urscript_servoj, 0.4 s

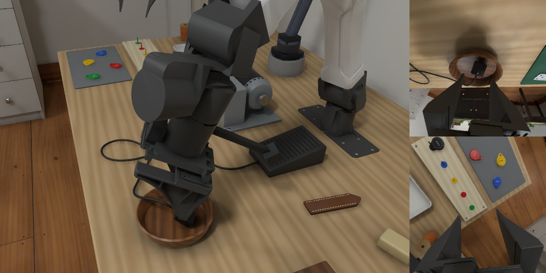R joints -21 -8 119 57 74 89, 352 -318 113, 28 18 -94, 92 -34 21, 75. L joints -21 22 95 44 76 -38, 454 433 51, 40 -11 -91, 34 94 3, 56. Camera 578 800 439, -31 -75 -58, -93 38 1
servoj([-0.3672, -0.1414, 2.0802, 0.9929, 1.2969, 1.5544]) # right
rq_move(0) # right
servoj([-0.3637, 0.3825, 1.6508, 0.7610, 1.3208, -0.6675]) # left
rq_move(65) # left

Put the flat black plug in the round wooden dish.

servoj([-0.3954, 0.2839, 1.5592, 0.9430, 1.3106, -0.6967]) # left
rq_move(0) # left
